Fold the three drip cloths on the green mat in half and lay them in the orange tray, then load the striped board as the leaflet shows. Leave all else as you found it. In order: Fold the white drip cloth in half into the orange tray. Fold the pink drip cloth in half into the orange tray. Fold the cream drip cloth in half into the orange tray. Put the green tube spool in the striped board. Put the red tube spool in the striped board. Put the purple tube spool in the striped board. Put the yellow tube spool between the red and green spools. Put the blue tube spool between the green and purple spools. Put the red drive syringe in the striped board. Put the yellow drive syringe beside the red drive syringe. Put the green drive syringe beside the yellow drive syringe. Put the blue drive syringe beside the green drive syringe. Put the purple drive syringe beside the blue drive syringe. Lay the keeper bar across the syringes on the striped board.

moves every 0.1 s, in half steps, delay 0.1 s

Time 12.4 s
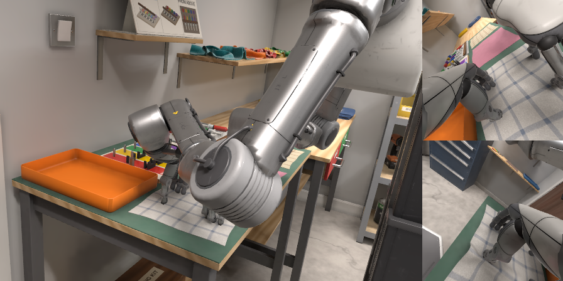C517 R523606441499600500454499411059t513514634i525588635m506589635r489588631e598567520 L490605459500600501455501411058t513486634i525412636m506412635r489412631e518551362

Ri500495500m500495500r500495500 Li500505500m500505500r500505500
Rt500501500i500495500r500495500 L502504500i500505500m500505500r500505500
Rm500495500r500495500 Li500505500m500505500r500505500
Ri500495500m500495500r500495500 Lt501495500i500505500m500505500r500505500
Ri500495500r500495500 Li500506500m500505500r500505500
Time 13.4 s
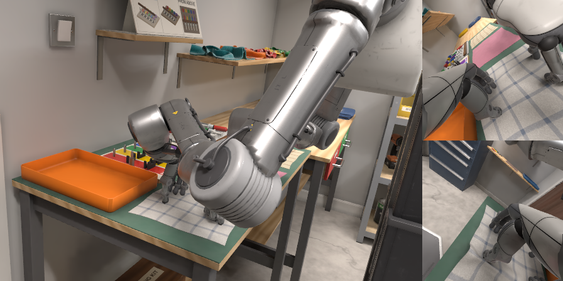C517 R523605441499600499454499411053t512513634i525585635m506579635r489572631e598567520 L490605459500600501455501411044t513481635i525417636m506425636r489428631e517551362

R504506502m500495500r500495500 Lt501493500m500505500r500505500
Rt501509500i500497500m500498500r500507500 Lt501492499m500506499r500505500
Rt502527496i499487499m500494498 Lt502491499m500506499r500505500
Rt504543489i498479496m500489496 Li500502499m500505500r500505500
Rt505547485i498477494m500485496r499500500 L502502500t501493500m500504501r500505500
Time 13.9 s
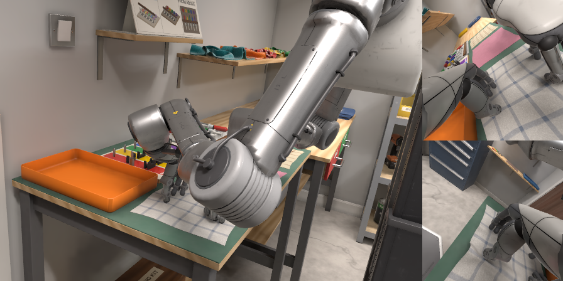C517 R523606441499600500454500411039t514521633i524576634m506576634r489575631e598567520 L490605459500600501455501411034t514475634i525417636m506434635r489436631e517551362

Rt503534486i499481494m500486497r500495500 Lm500504501r500505500
R502502500t500515493i499486496m500488498r500491500 Lt501494500m500505500r500505500
R502504502t500515494i499484495m500491499r500491500 L504504500t501493499m500502499r500505500
Rt500515493i498482494m499492498r500492500 Lt501493500r500505500
Rt501517492i498481494m499491498r500494500 Lr500505500
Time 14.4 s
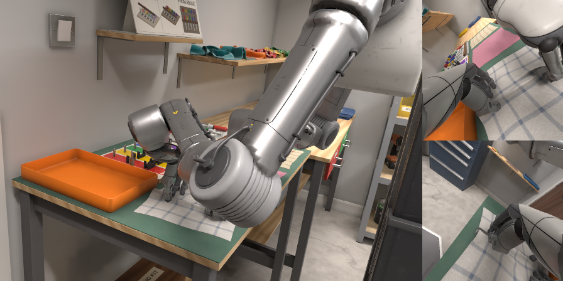C517 R523606441499600499454499411000t520552626i524564633m507560632r489567631e598567520 L490605459500600501454501411026t515470635i525419635m506437635r489444632e517551362

R504508502t501519490i498480492m499490497r500494500 Lt501485496i499507499m500505498r500489500
R504508502t501520490i498480492m500490497 Lt504469487i499518496m500511496r500489500
R504508502t502522488i498479491m500489496r500496500 L504506502t506455477i498526493m499515494
R504506502t502522488i498478491r500497500 Lt503469482r500498500
Rt502523487i498477490m500489495r500497500 Lt501483491m500508497r500502500
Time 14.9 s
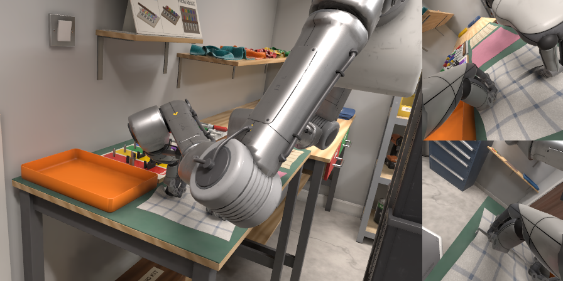C517 R523606441499600499454499411000t519552628i524563634m506558634r489559632e598567520 L490606459500600500454501411000t521441624i524434632m506449631r489435632e518551362

R504506502t502524487m499488494r500497500 L502500500t500485492i498514495m500504499r500503500
Rt502524487r500497500 L502502500t500485492i498515495m500503500r500504500
Rt502524486i496477490m499488494 Lt496521510i501493503m501492506r500502500
R502500500500500500500t502523486m501489495 L502498502t496518510i501497503m501494506r500504500
Rt502523486m501489495 Lt497514508i501498502m501496504r500506500
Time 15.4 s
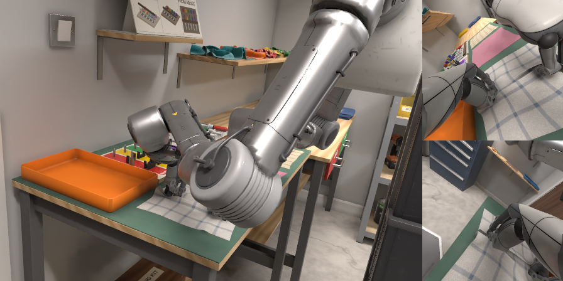C517 R523605441499600499454499411000t520554628i524562635m505555634r489555632e598567520 L490606459501600501455501411000t520445629i524433633m506451633r489439632e518551362

Rt502524486i497475488r500499500 Lt499504504i501500502
Rt502525486m499489495 Lt500501502i500501501m500499501r500506499
R504502502t502525486i497475488r500498500 Lt500500501i500502501r500505500
Rt502525485i495475488m500488494 Li500503501
Rt502525485 Li500504501
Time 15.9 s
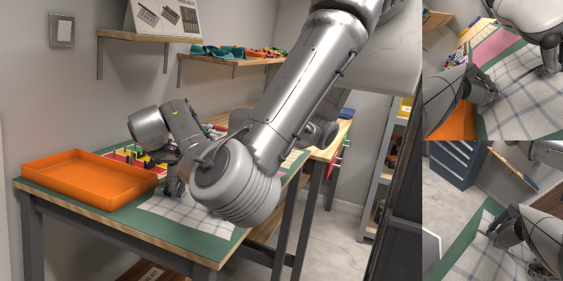C517 R523605441499600499454499411000t520554629i526561635m504554634r489553632e598567520 L490605459501600501455501411000t519449634i525436635m506450635r489448632e517551362

Rt502525485i495474488m500488494r500499500 Lt500501501i500505500
Rt503525485 Li500507500
Rt503526484r500499500 Li500508499
Rt502524485i495473487 Li500509498
Rt502523485i495472486 Lt500494498i499509497m500501500
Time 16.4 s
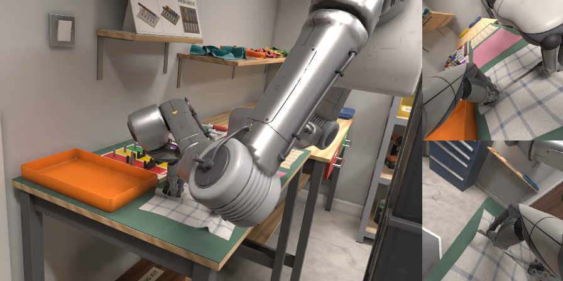C517 R523605441499600499454499411000t520557628i526562636m504545630r489550631e598567520 L490605460501600501455501411000t518450635i526439637m506450635r489449632e517551363

Rt502523485 Lt502477490i496518493m500506497
Rt502523486i494472487 Lt505463479i494526488m499510494
Rt502523486 Lt506459474i494529485m499512492
Rt502523485 Lt505461475i494529485m498511493
Rt502523485i494471486m501498499 Lt505462476
Rt502523485 Lt505464477m500503498
